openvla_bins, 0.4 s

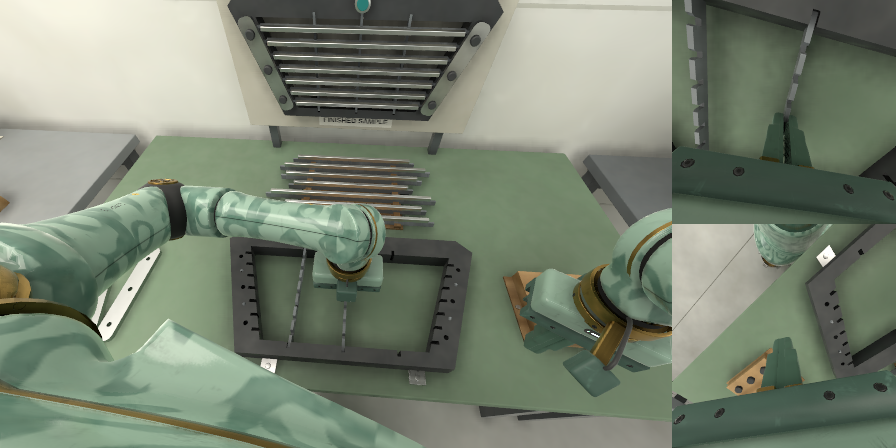R 270 158 370, -1 61 79, -85 -43 32, 0. L 19 138 536, 0 61 79, 100 6 -4, 4. Base. Head 23 53. Camera 542, 0 -61 -80

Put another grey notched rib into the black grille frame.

128 128 128 128 128 128 0 128 128 128 128 128 127 33 128 128 128 128 128
